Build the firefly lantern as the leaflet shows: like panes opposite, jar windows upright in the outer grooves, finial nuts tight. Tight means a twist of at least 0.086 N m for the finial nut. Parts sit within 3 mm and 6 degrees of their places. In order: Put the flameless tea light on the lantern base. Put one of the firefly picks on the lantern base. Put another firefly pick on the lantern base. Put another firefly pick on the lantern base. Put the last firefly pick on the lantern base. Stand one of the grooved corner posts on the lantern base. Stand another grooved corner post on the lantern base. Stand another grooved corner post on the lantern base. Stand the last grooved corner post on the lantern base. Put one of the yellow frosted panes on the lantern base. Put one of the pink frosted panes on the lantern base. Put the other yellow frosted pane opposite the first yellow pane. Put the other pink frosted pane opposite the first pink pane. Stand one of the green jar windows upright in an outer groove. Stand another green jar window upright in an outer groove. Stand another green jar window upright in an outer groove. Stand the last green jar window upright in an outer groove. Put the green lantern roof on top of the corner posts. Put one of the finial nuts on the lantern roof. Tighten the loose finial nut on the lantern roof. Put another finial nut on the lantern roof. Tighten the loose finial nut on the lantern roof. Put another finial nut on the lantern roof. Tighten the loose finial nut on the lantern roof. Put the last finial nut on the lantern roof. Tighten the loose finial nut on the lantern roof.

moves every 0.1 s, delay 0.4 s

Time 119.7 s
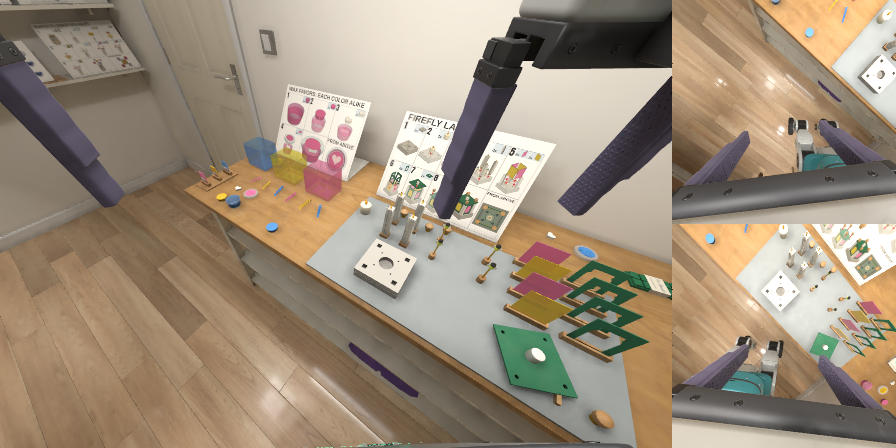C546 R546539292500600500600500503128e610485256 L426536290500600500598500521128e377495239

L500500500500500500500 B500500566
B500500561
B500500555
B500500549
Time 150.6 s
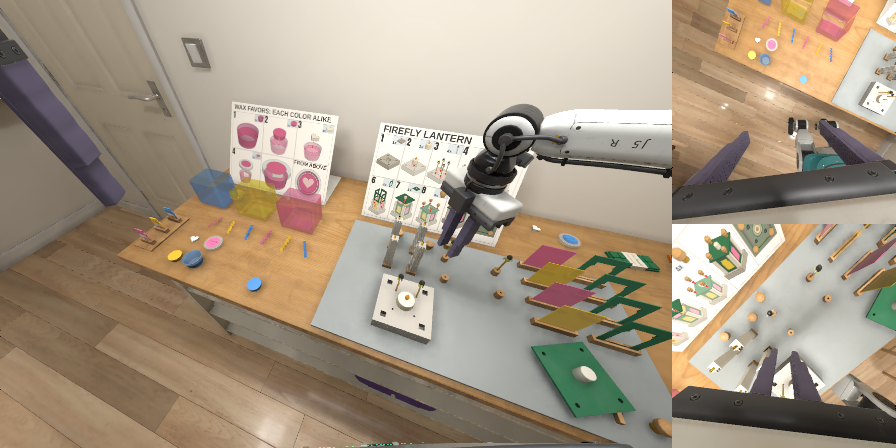C546 R566601328500600498523498403024e616518276 L426536290500600500598500521128e377494240

R511514512500508499500
R506508506500502499500
hold
R500500500
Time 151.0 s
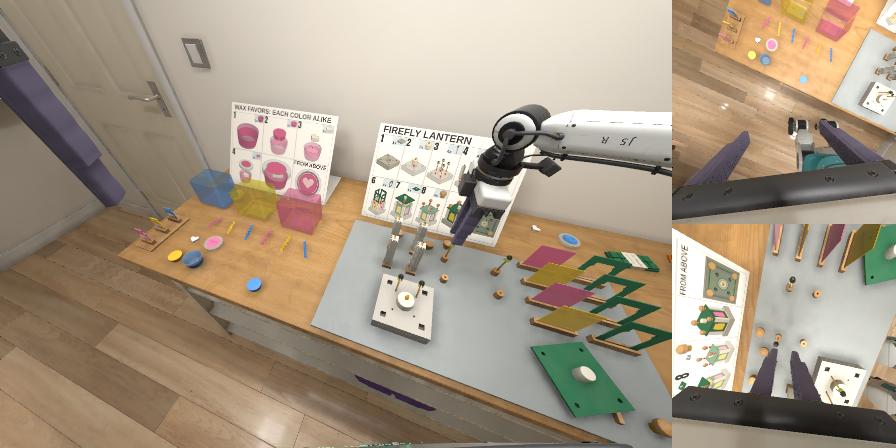C546 R576605339499600500469499405024e616520277 L426536290500600500598500521128e377495240

hold
hold
R500507500
R501515501
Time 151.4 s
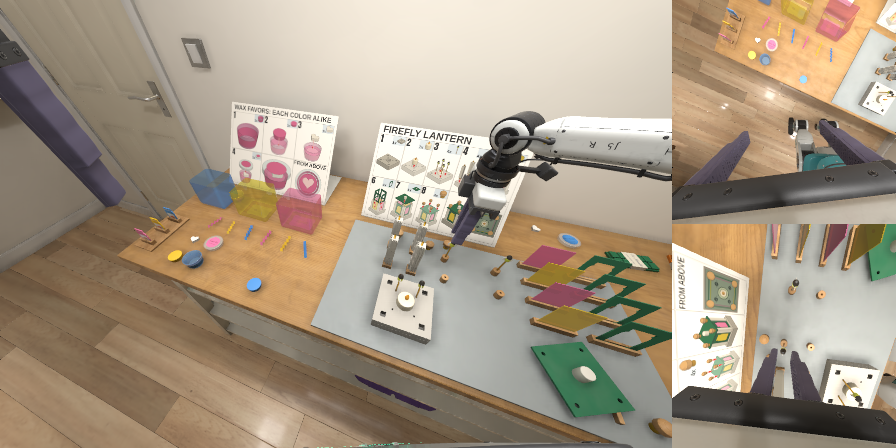C546 R578608341500600499465499406024e615522279 L426536290500600500598500521128e377495240

R501516501501500500500
R500513501
R500507500
hold
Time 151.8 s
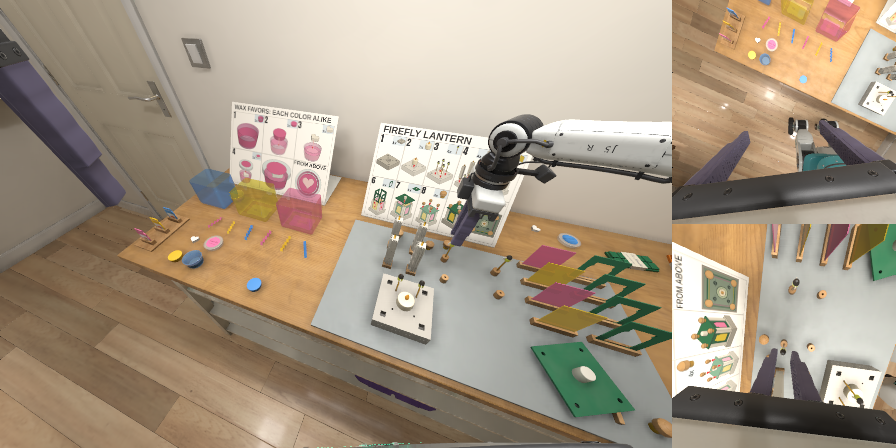C546 R578610341500600500465500406024e615522279 L426536290500600500598500521128e377495240

hold
R500500500500500501484
hold
hold
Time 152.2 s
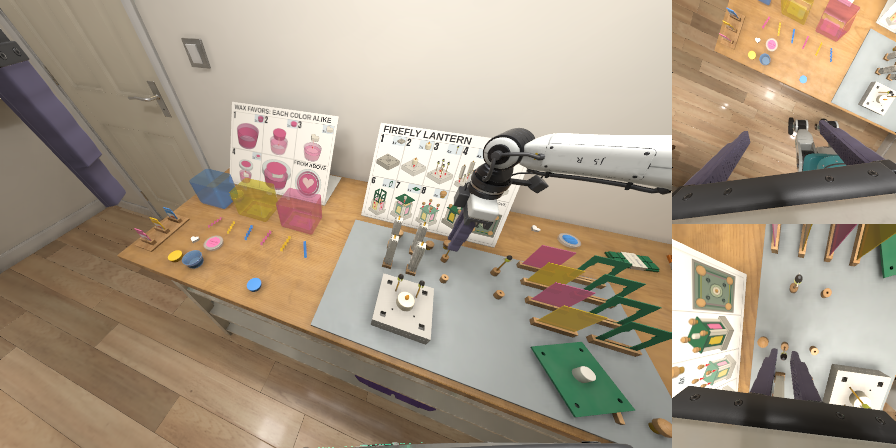C546 R578615342500600500465500406024e614525280 L426536290500600500598500521128e377495240

hold
hold
hold
R500498500
R500489500500500499496
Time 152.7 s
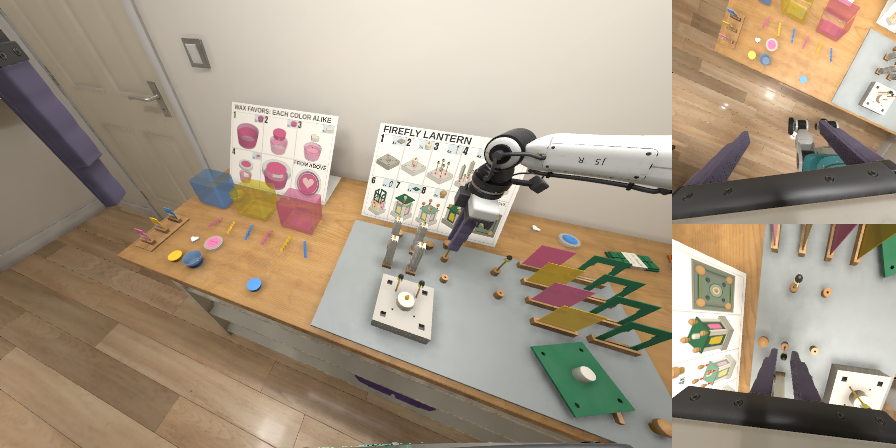C546 R578615342499600500465500406021e615525279 L426536290500600500598500521128e377495240

R498477499500499500500
R492468493500497500500e502484494
R484464485500492500500
R473466475500480500500
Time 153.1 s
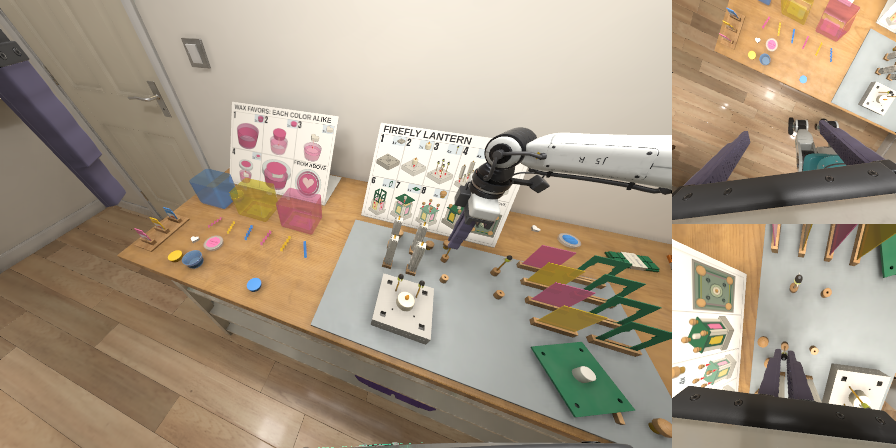C546 R578614342500600500465500406011e615525279 L426536290500600500598500521128e377495240

R464472469500468500500
R463478468500461499500
R465483469499457500500e496490500
R466485470499456501500
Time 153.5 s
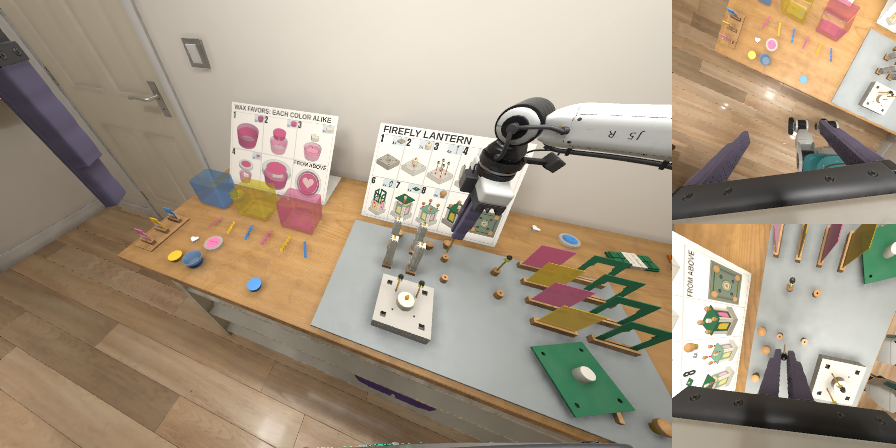C546 R573599337499600501475501403011e616519277 L426537290500600500598500521128e377495240

R466486471500456501500
R465487470500457501500
R464490468500458500500e488493509
R463502467500464500500e484495513
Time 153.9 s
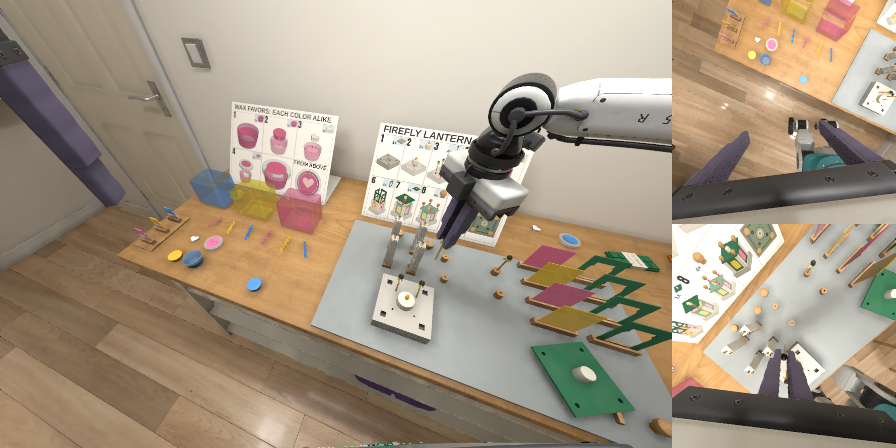C546 R557590323499600502535502407011e616514275 L426536290500600500598500521128e377494240

R464516469499472501500e482499516
R476532480499484501500
R490541491
R498536498
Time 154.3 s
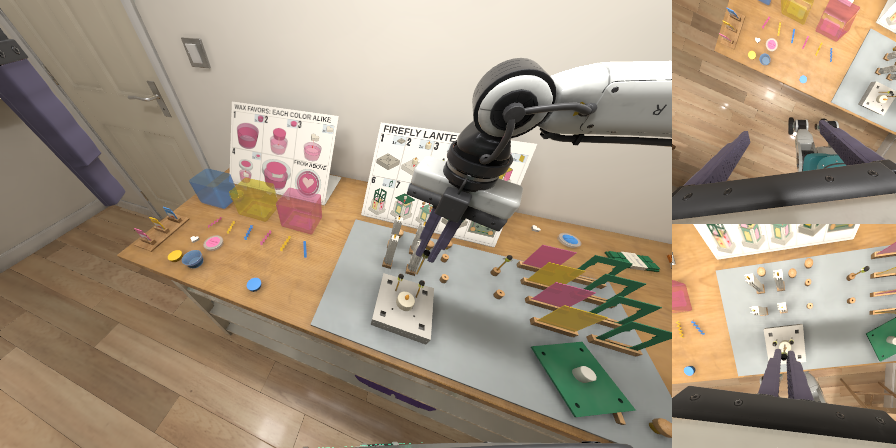C546 R541585309498600502585503448011e612511277 L426536290500600500598500521128e377494240

R500525500
R500513500
hold
hold
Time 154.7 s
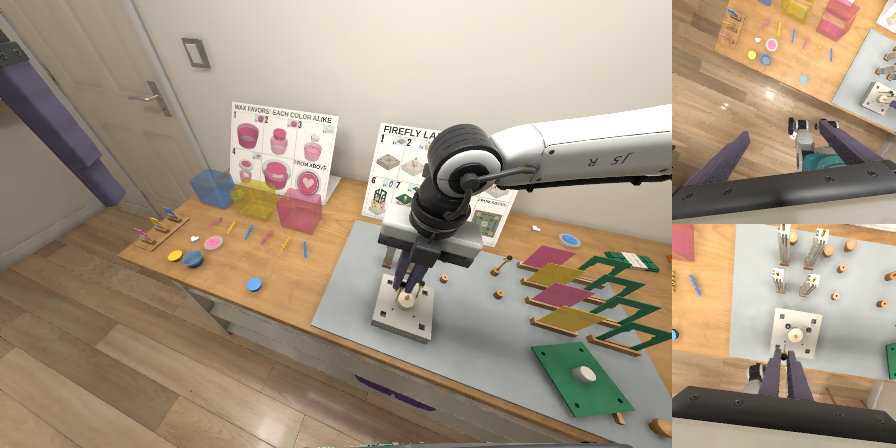C546 R532600302498600500594502466011e606514284 L426537290500600500598500521128e377495240

hold
hold
hold
hold
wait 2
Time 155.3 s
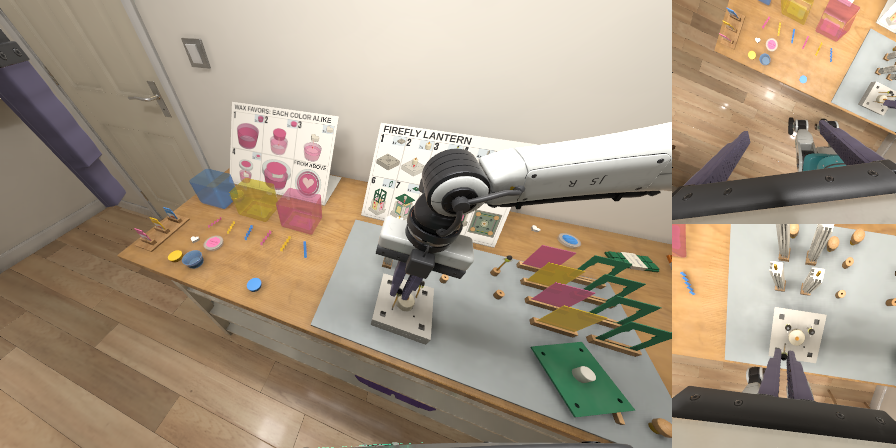C546 R533604302497600501594503465011e605518286 L426537290500600500598500521128e377495240

R500501500
R501503500499500501500
R501505500
R500506500
R500506500
R500506500
R500506500
R500505500
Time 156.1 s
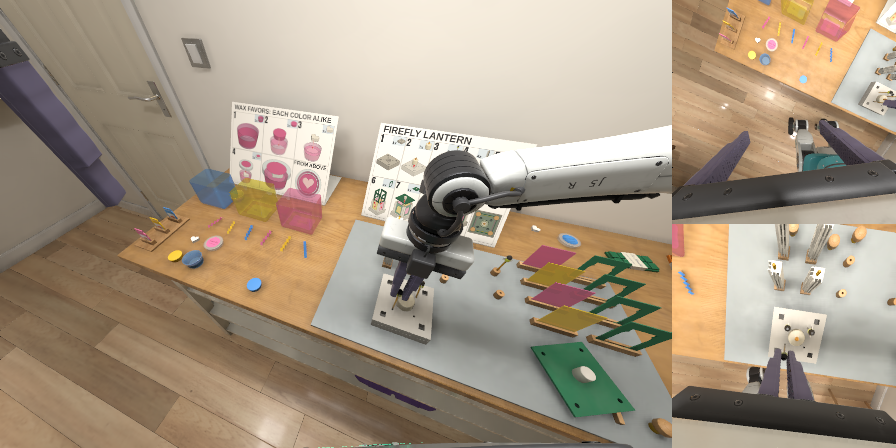C546 R533605302496600500594504465011e606519285 L426537290500600500598500521128e377495240

R500505500
R500505500
hold
hold
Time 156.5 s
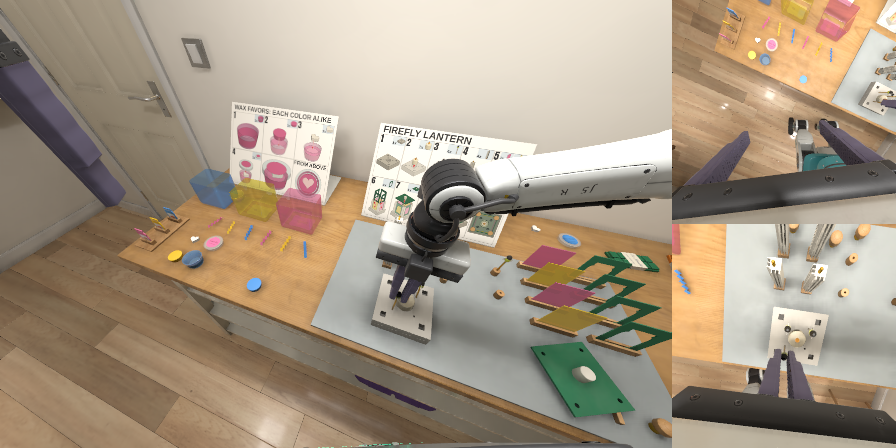C546 R533608302496600500594503465011e606520286 L426537290500600500598500521128e377495240

R500501500500500500513
hold
hold
hold
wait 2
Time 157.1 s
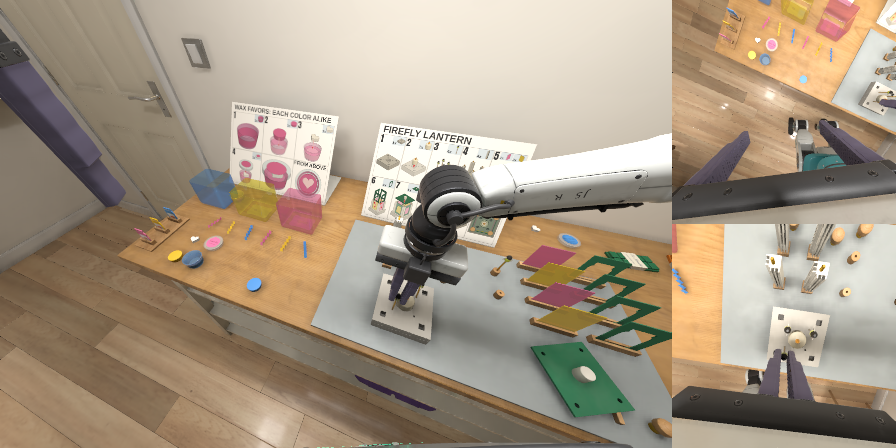C546 R533610302496600500594503465011e606521286 L426537290500600500598500521128e377495240

R500496500e499495499
R501484500e501489496
R506474502500501500500
R526476510500508500500
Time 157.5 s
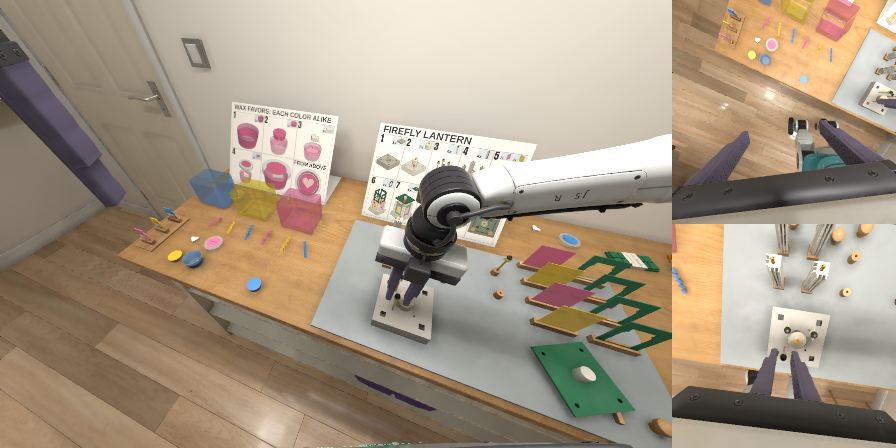C546 R533610302496600500594503465024e605521286 L426537290500600500598500521128e377495240

R546485518499518500500
R555495521499528499500
R556500521500535499500e526505471
R555502521500539498500
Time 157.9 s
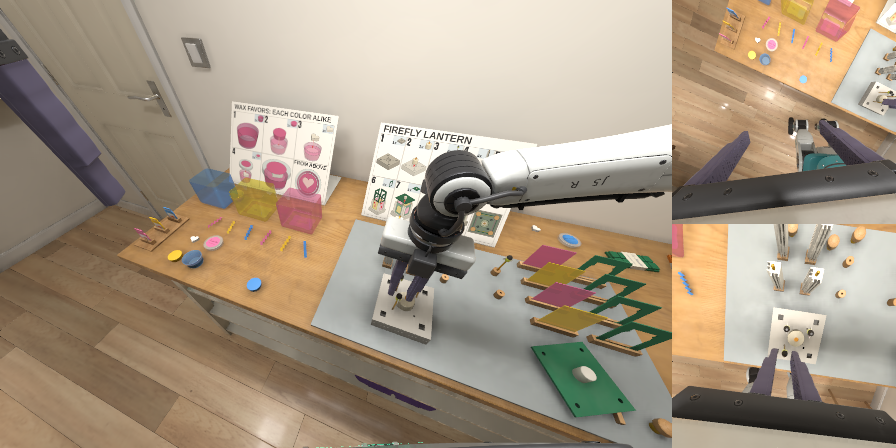C546 R534603302496600500593504465024e607517284 L426536290500600500598500521128e377494240

R555503521499542498500
R555504521499544499500
R555504521499543499500
R555504521499540498500e507505489
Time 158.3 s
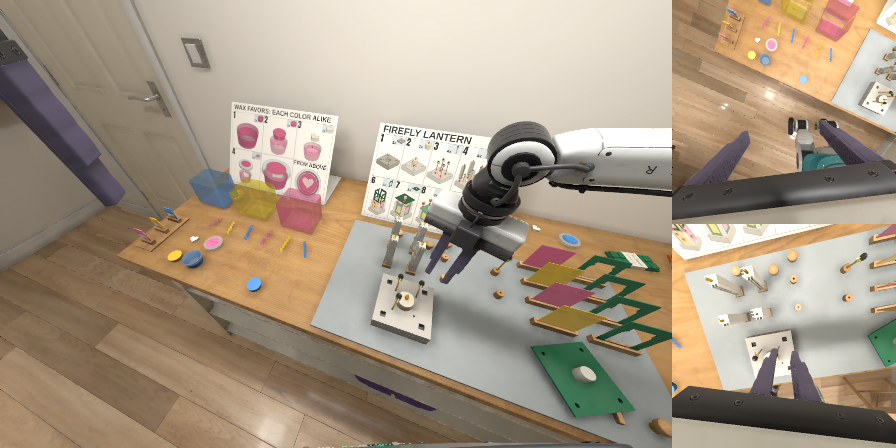C546 R556600311496600501572503431024e621519271 L426536290500600500598500521128e377495239

R555504521499537498500e504502493
R551506520500530499500e503502495
R543509517500521499500
R530512512500511499500
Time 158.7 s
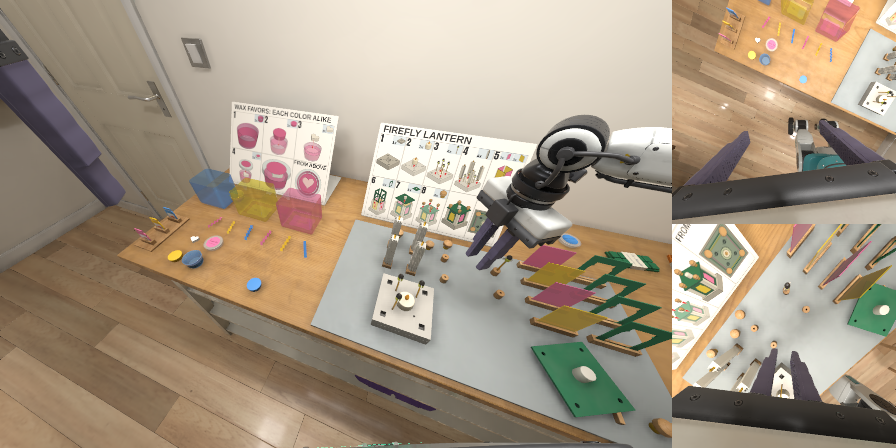C546 R581601320498600500515501401024e628523261 L426536290500600500598500521128e377495240

R518513508
R508508504
hold
R499500500
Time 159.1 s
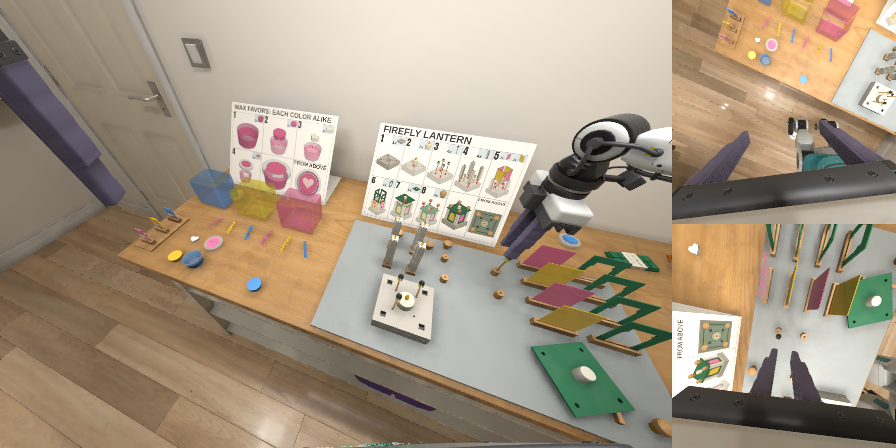C546 R603604328499600499468499405024e629525259 L426536290500600500598500521128e377495240

hold
hold
R500501500
R500507498501500499500
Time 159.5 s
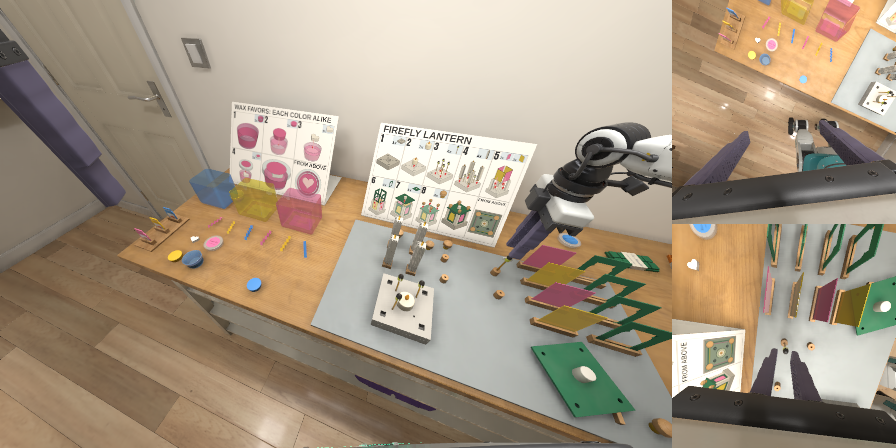C546 R608608330499600499466499406024e629526260 L426536290500600500598500521128e377495240

R500514497
R501516498
R501513499
R500507500
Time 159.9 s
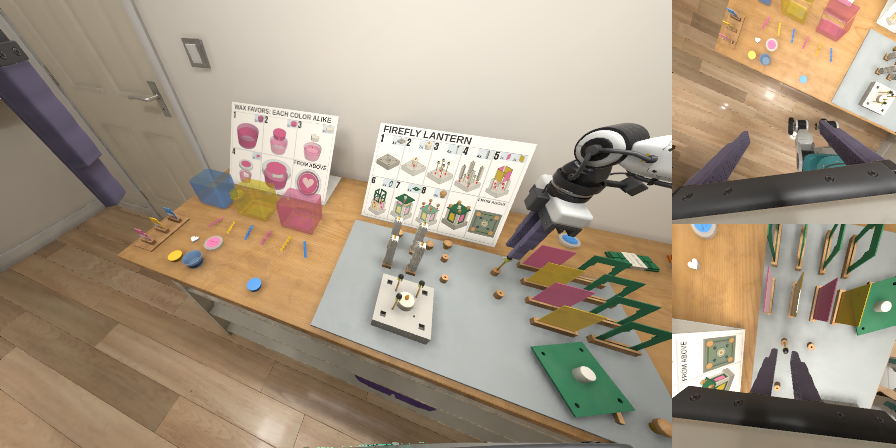C546 R608608330500600500466500406024e629526260 L426536290500600500598500521128e377495240

hold
hold
R500500500
hold
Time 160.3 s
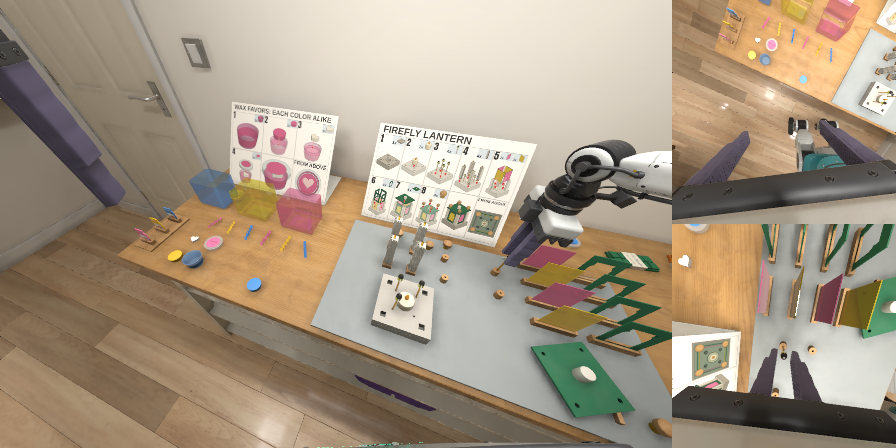C546 R608614329500600500466500406024e629528260 L426536290500600500598500521128e377495240

R500500500500500500484
hold
hold
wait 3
R500494500500500500496
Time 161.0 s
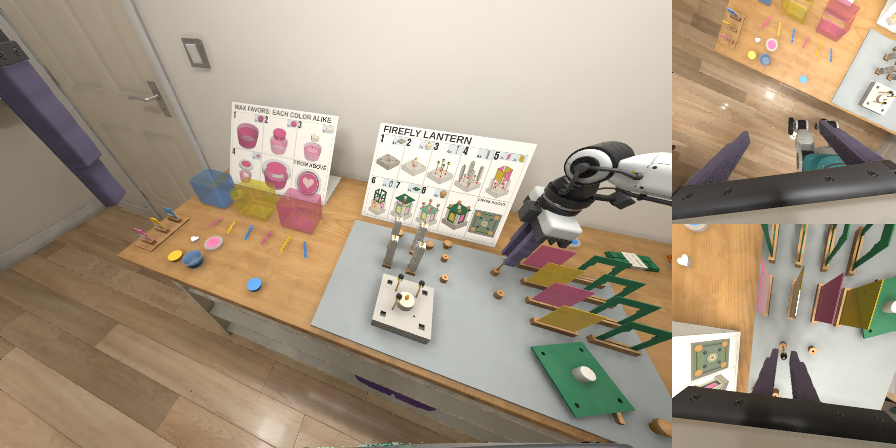C546 R608615329500600500466500406012e629528260 L426536290500600500598500521128e377495240

R500482500
R494472497500499500500
R483466491500496500500
R469466485499487500500
R457473478498475500500e498489500
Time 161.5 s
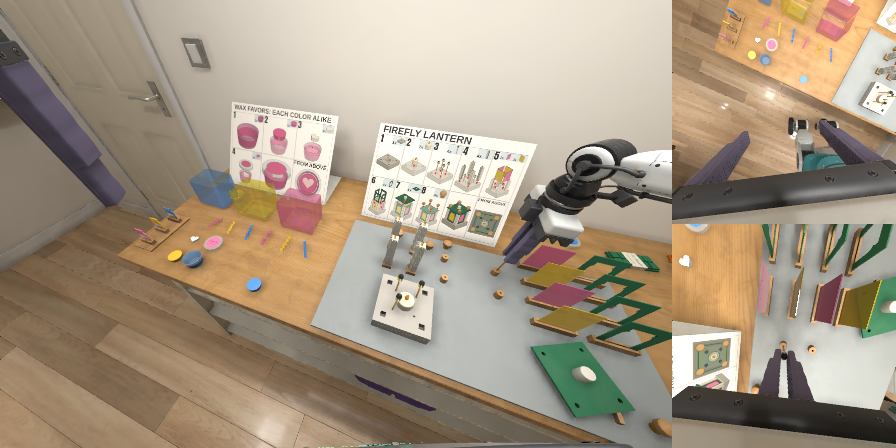C546 R608612329500600500466500406011e629527260 L426536290500600500598500521128e377495240

R451480475498465500500e496489504
R450484475498459500500e495490507
R450487475498456500500e493491511
R451488475498456500500e490489514
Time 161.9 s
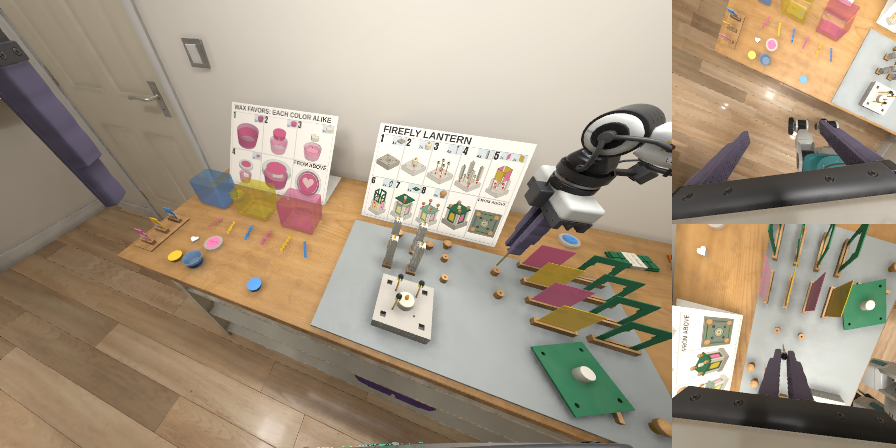C546 R598598325500600501480501402011e630525257 L426536290500600500598500521128e377495240

R451488476498456500500e487487517
R449488475498456500500e483485521
R448494474499460500500e478486525
R448502475499466500500e474488528
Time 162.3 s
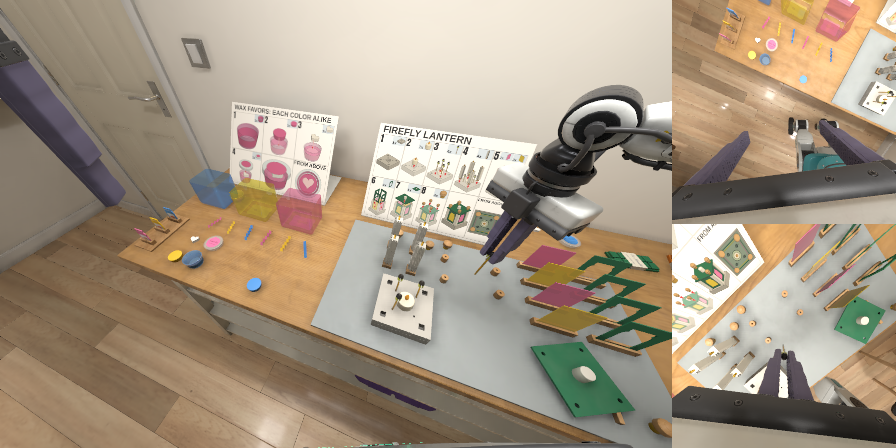C546 R576591314502600500542499409011e628520260 L426536290500600500598500521128e377494240

R458517479499477501500e476497526
R475534488499490501500e484509521
R489539495e492514514
R497532499e497513508
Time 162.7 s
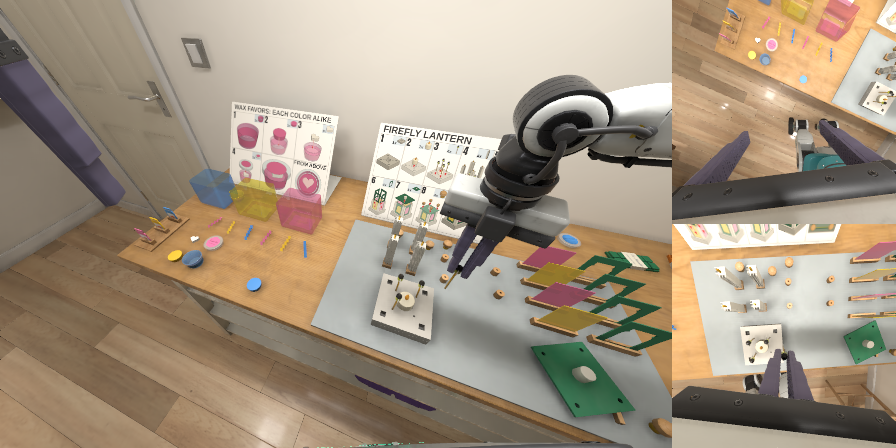C546 R554587303504600500588497452011e620513269 L426536290500600500598500521128e377494240

R500520500e500508503
R500508500
hold
hold
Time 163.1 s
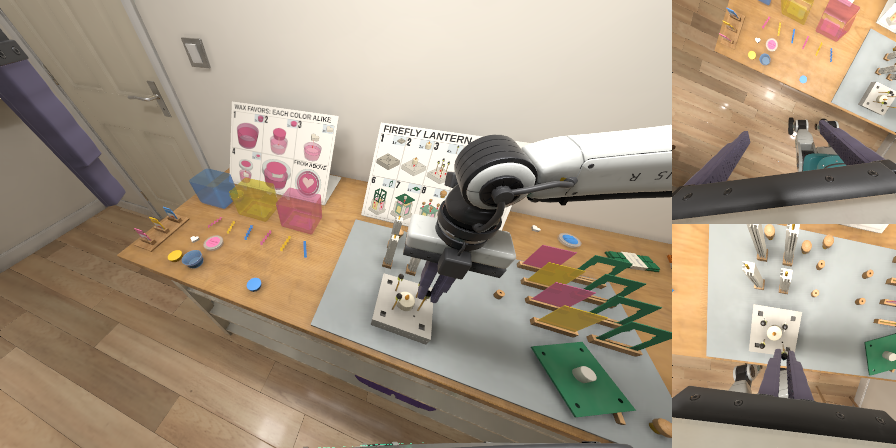C546 R544601298504600499594496466011e612515279 L426536290500600500598500521128e377494239

hold
hold
hold
hold
hold
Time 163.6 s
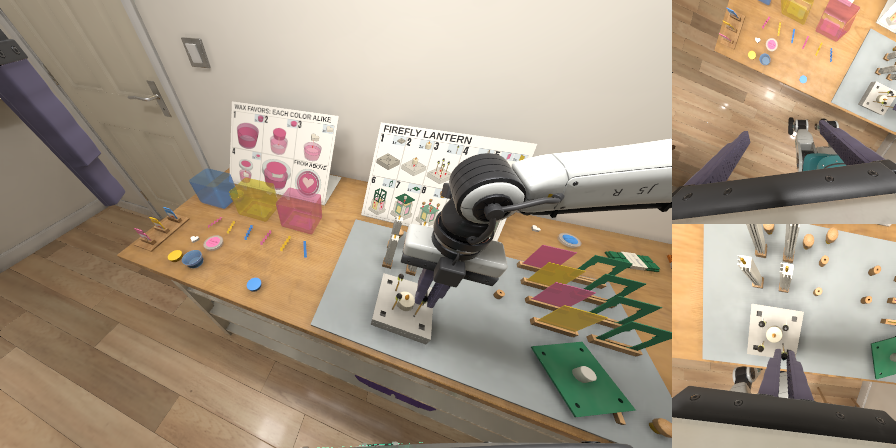C546 R544604298503600499594497465011e612517280 L426536290500600500598500521128e377494240

hold
R500502500
R500504500500500501500
R500505500
R500505500
R500506500
R500506500
R500505500
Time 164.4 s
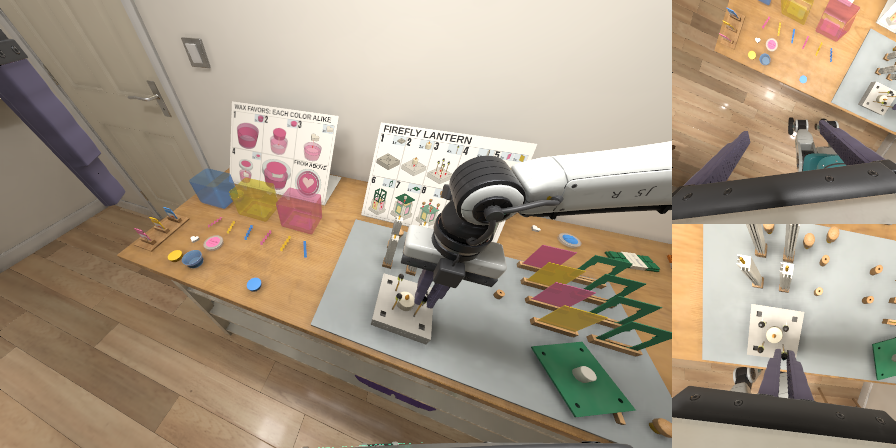C546 R544605298502600499594498465011e612517280 L426536290500600500598500521128e377494240

R500505500
R500506499
R500505500
R500503500
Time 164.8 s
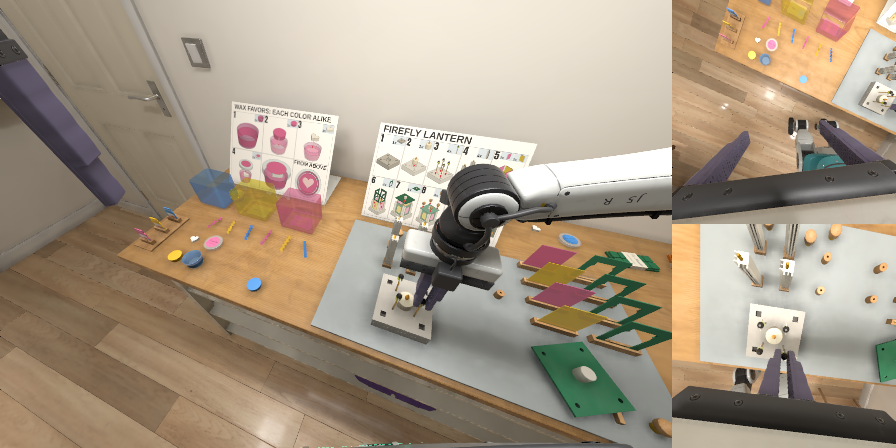C546 R544608298502600499594497465011e612519280 L426536290500600500598500521128e377494240

hold
hold
R500501500500500500523
hold
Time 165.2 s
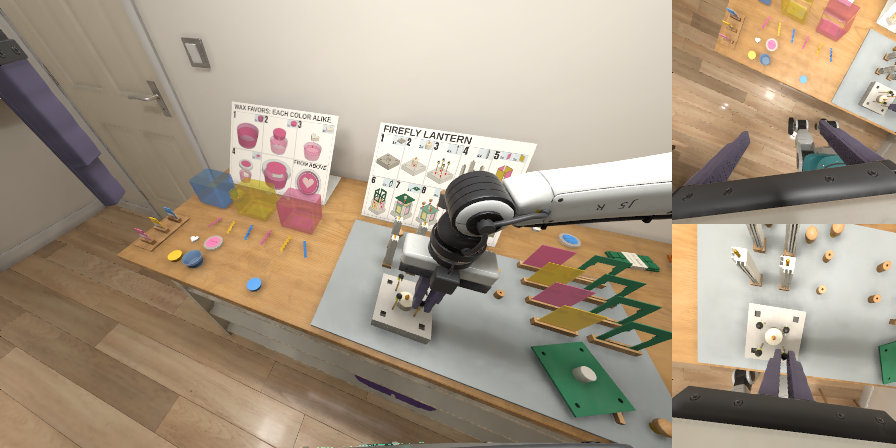C546 R544610298502600499594498465011e612520281 L426536290500600500598500521128e377494240

hold
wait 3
R500497500
R500484500
R501473504500504500500
